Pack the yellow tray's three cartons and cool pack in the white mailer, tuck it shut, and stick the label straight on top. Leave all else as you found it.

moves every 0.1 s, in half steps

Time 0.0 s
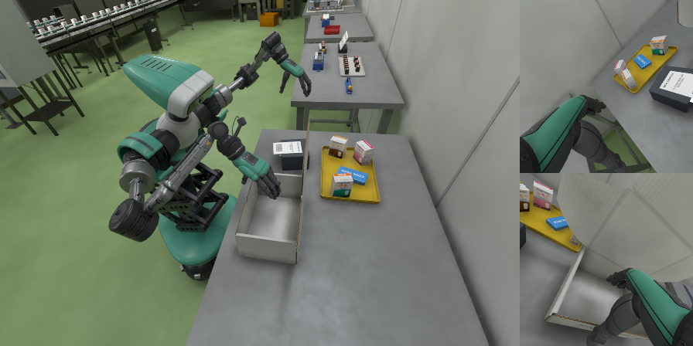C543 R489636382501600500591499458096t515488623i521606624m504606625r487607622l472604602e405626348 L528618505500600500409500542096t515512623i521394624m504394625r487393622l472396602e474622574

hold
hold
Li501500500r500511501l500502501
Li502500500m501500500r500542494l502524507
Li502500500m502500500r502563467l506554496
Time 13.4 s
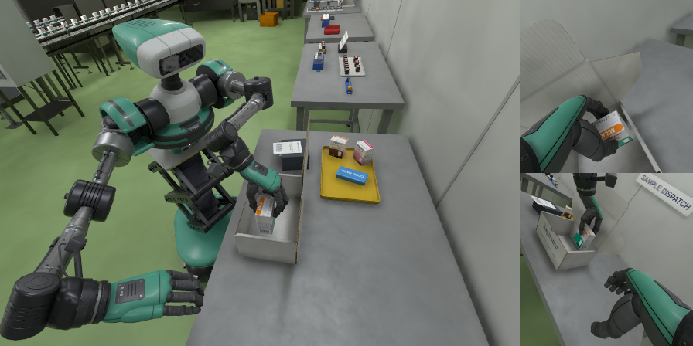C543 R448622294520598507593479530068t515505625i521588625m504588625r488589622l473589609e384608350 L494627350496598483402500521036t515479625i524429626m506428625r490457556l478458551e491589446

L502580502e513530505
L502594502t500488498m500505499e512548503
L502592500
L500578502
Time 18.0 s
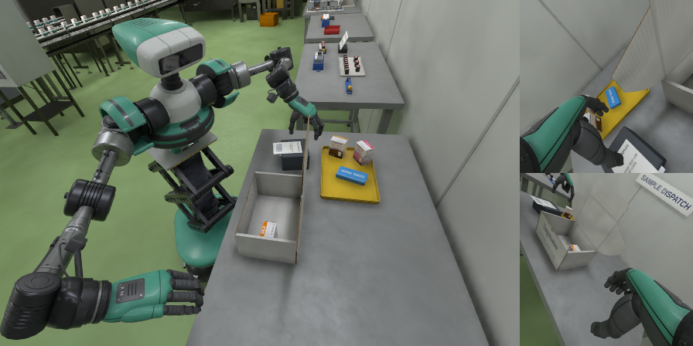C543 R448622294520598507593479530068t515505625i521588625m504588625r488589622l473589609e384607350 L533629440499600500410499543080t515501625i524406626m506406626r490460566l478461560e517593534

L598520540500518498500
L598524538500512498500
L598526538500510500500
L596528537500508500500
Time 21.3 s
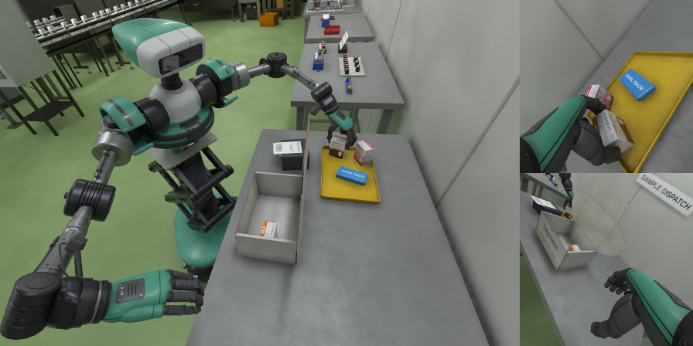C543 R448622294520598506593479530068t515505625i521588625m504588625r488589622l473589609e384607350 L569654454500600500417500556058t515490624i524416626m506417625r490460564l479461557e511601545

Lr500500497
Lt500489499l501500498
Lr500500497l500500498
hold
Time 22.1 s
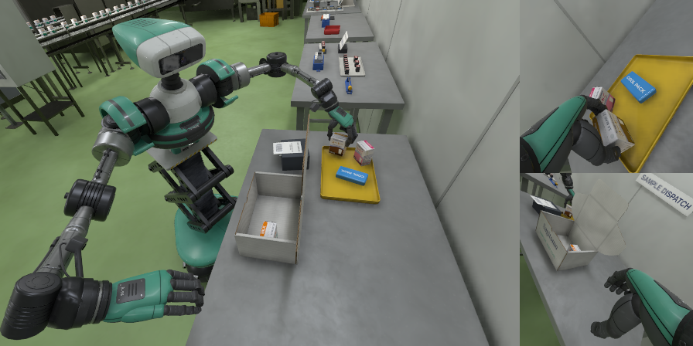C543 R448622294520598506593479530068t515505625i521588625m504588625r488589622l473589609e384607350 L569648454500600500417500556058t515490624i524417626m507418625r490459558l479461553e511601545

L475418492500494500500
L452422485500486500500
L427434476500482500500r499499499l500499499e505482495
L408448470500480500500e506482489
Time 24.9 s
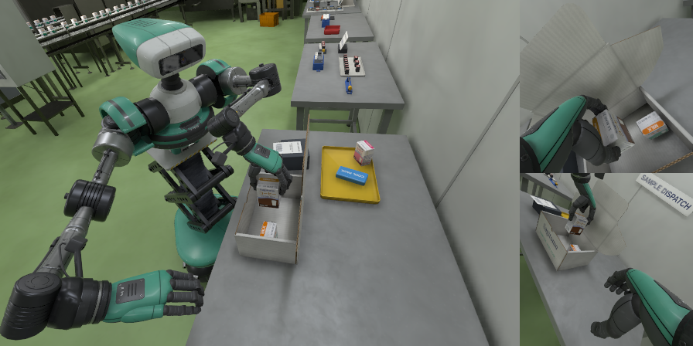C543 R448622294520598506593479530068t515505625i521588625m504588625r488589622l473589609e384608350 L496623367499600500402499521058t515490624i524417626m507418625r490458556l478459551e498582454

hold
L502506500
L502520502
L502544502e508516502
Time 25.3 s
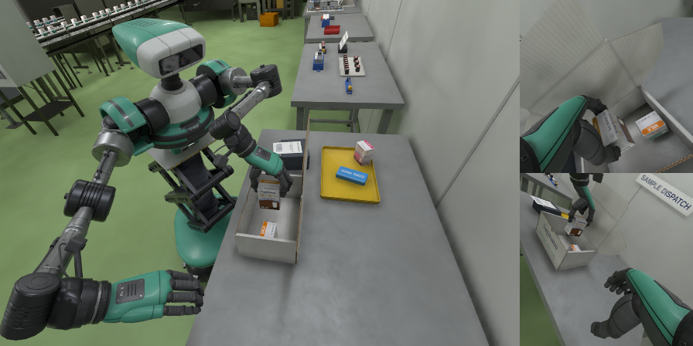C543 R448622294520598507593479530068t515505625i521588625m504588625r488589622l473589609e384608350 L497626367500600500402500521058t515490624i524417626m507418625r490458556l478459551e499583454

L503570503e510526500
L502586502e511538498
L500592502e509540498
L500584500e505536497
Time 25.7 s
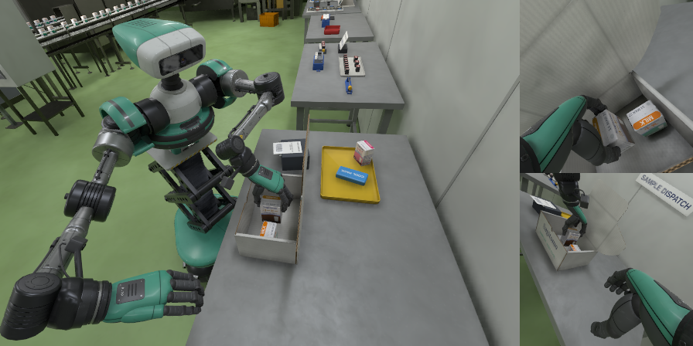C543 R448622294520598507593479530068t515505625i521588625m504588625r488589622l473589609e384608350 L497644367499600500402499521058t515490624i524417626m507418625r490458556l478459551e501590454

L500570502
L500548502
L500526502
L500510500t500494500i500502500m500504500
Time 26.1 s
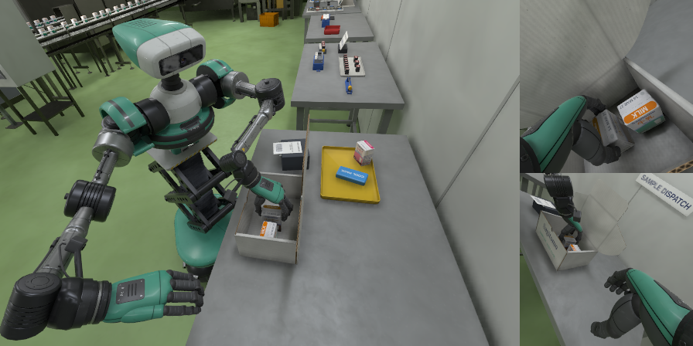C543 R448622294520598507593479530068t515505625i521588625m504588625r488589622l473589609e384608350 L497653367500600500402500521058t515490624i524417626m507418625r490458556l478459551e501595453

Lt501500500i500501500m500501500
Lt500501500i500499500m500499500
Lt500501500i500498500m500498500
Lt500501500i500497500m500497500
Lt500502500i500497500m500497500
Lt500502500
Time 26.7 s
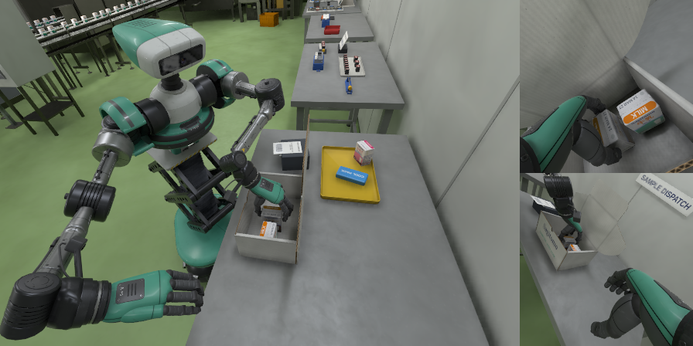C543 R448622294520598507593479530068t515505625i521588625m504588625r488589622l473589609e384608350 L497654367500600500402500521065t516494624i524414626m507414626r490458556l478459551e501595453

Lm500498500r500501502l500501502
Li500499500r500501506l501502505
Lr500501505
Lt499500500
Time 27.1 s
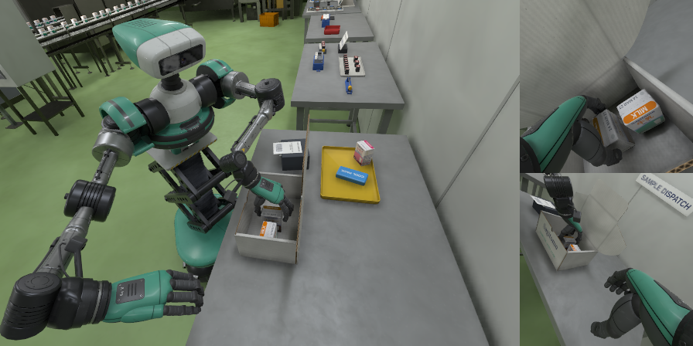C543 R448622294520598507593479530068t515505625i521588625m504588625r488589622l473589609e384608350 L497654367499600500402500521067t515495624i524412626m507412626r490459561l479461556e501595453

Lr500500502l500500502
Lr500500502
L500490500t500504500i500495500m500495500r500500502l500500502
L500476500r500500502
L500456508t500505500i500495500m500495500r500500502l501500502
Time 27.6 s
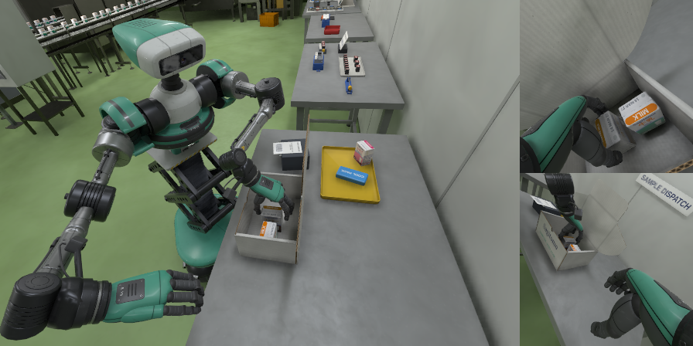C543 R448622294520598507593479530068t515505625i521588625m504588625r488589622l473589609e384608350 L497651367499600500402499521075t515498624i524408626m507408626r490459564l478461558e501594453

L503436523500502498500r500500502
L509434545500508498500e531460544
L513444570500512500500e548462570
L517458592500516500500e556472588
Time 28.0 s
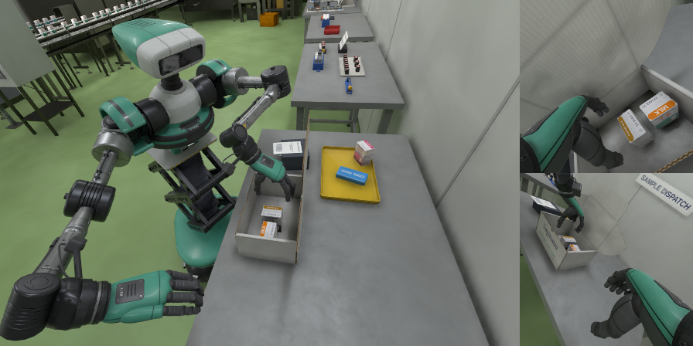C543 R448622294520598507593479530068t515505625i521588625m504588625r488589622l473589609e384607350 L499638378500600499404501527079t515501624i524406626m507406626r490459566l479461560e507587462

L518466602500518500500e556480600
L520468607502518500500
L519470609502518502500
L519468609502518500500
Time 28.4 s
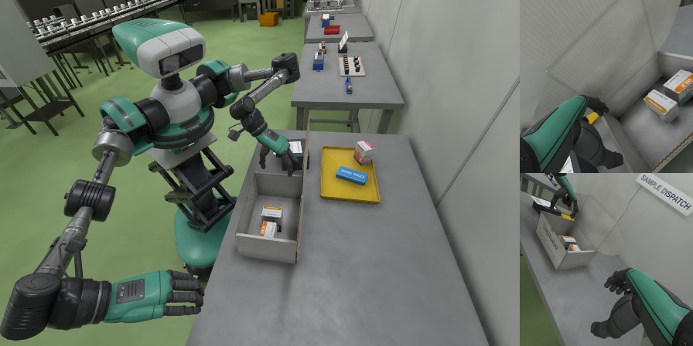C543 R448622294520598507593479530068t515505625i521588625m504588625r488589622l473589609e384607350 L503632400500600499408501539079t515501624i524406626m507406626r490459566l479461560e518584485

L519470609502518500500
L519470609502520500500e511500625
L519470609502520500500e500504629
L526474604502520500500e490516629
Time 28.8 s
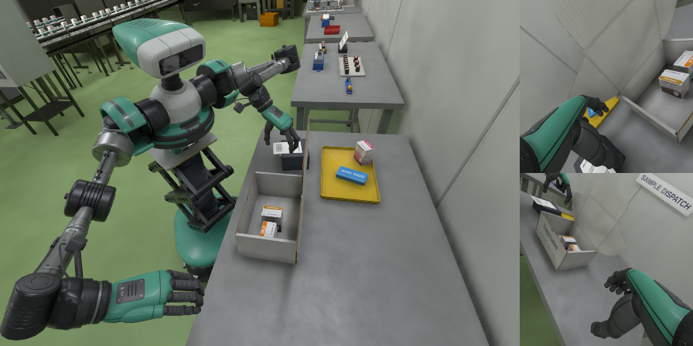C543 R448622294520598507593479530068t515505625i521588625m504588625r488589622l473589609e384608350 L507625423501600499414501552079t515501624i524406626m507406626r490459566l479461560e521585511

L539482594502522500500e480526629
L556496580502526500500e471534623
L576508564502530500500e464538609
L591520551502532500500
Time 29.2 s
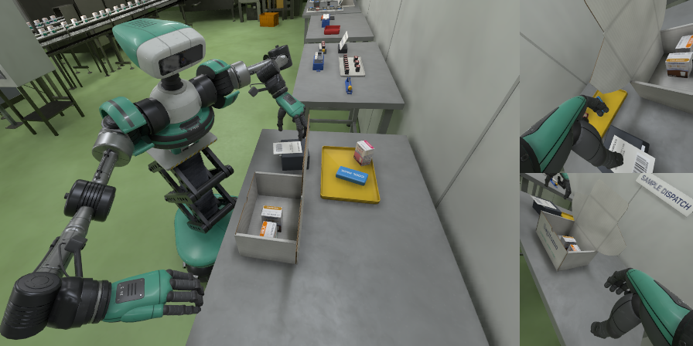C543 R448622294520598507593479530068t515505625i521588625m504588625r488589622l473589609e384608350 L521625438500600500426500568079t515501624i524406626m507406626r490459566l479461560e515592537

L598524546500534500500
L603524543500528500500
L604520539500518500500
L604516529
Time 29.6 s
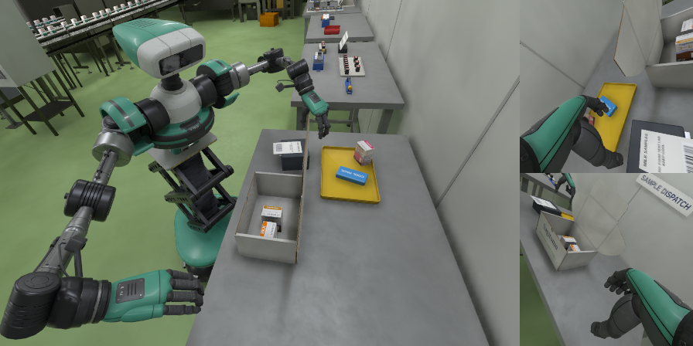C543 R448622294520598506593479530068t515505625i521588625m504588625r488589622l473589609e384608350 L542630447499600500439500579079t515501624i524406626m507406626r490459566l479461560e509597548

L607512517500504498500
L608514503500510498500
L608516491500520498500
L608518485500528498500e530492447
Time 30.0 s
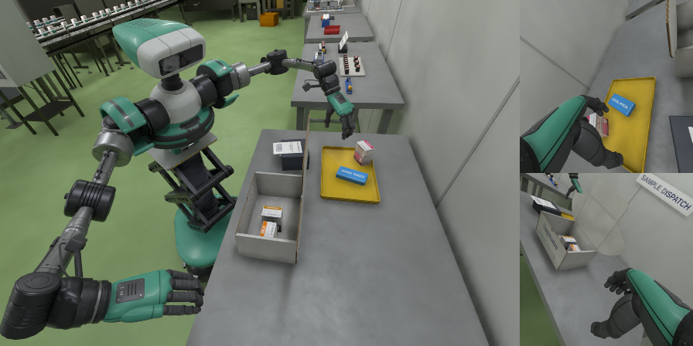C543 R448622294520598506593479530068t515505625i521588625m504588625r488589622l473589609e384608350 L565633447499600500447499585079t515501624i524406626m507406626r490459566l479461560e513598543

L609520481498532500500e533492434
L605518480498534498500
L601520479500534498500
L584514482500528498500
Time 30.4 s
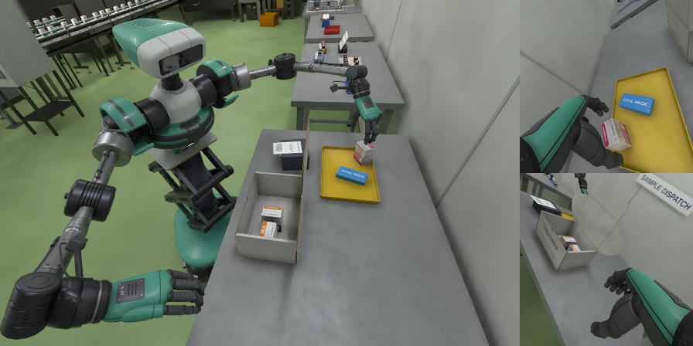C543 R448622294520598506593479530068t515505625i521588625m504588625r488589622l473589609e384608350 L587637443499600500469500595079t515501624i524406626m507406626r490459566l479461560e520597526

L558510486500520498500
L532506493500512498500
hold
L502500498
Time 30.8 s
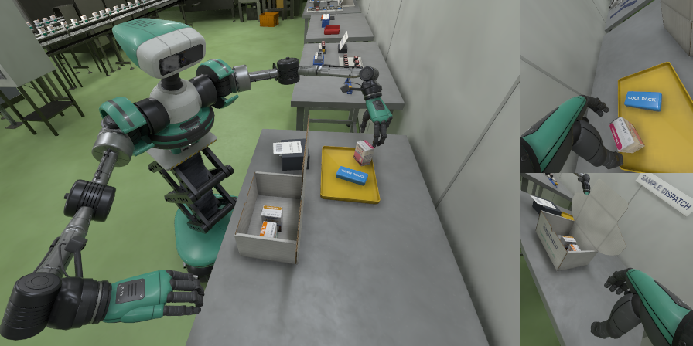C543 R448622294520598506593479530068t515505625i521588625m504588625r488589622l473589609e384608350 L593639442500600500476500597079t515501624i524406626m507406626r490459566l479461560e522598514

hold
hold
L496510499500502500500
L494522499
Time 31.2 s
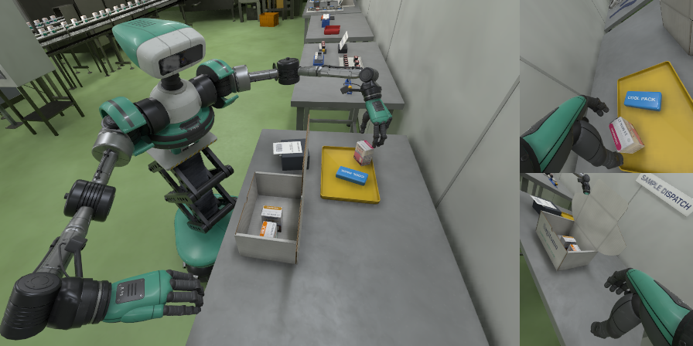C543 R448622294520598507593479530068t515505625i521588625m504588625r488589622l473589609e384608350 L593640442500600500477500597079t515501624i524406626m507406626r490459566l479461560e522598514

L494538499498502500500
L496548501498502500500t500497500i500501500m500502500
L498552502500502500500t500495500i500503500m500504500
L498546500
